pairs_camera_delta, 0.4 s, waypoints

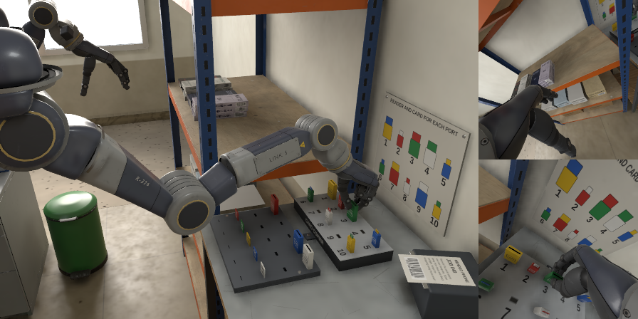R 267 103 965, 3 88 48, 97 -14 20, 6, tips 15 36 124, 23 56 126, 7 56 125, -10 42 56, -22 41 51. L -372 -197 1142, 2 90 44, -85 24 -46, 96, tips 15 12 123, 21 -106 124, 4 -106 125, -13 -107 122, -28 -104 102. Base. Camera 583, -2 -90 -44

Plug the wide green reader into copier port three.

R: position x=-1 y=+15 z=+7 rotation rx=-0.1 ry=-0.1 rz=+0.2 grip=-6 thumb thumb_x=+3 thumb_y=+24 thumb_z=-10 index index_x=-2 index_y=-12 index_z=-5 middle middle_x=-1 middle_y=-11 middle_z=-5 ring ring_x=+0 ring_y=+0 ring_z=+0 little little_x=+1 little_y=-1 little_z=+1 | L: position x=+0 y=+0 z=+0 rotation rx=+0.0 ry=+0.0 rz=+0.1 | base forward=+0 left=+0 turn_left=+0.0
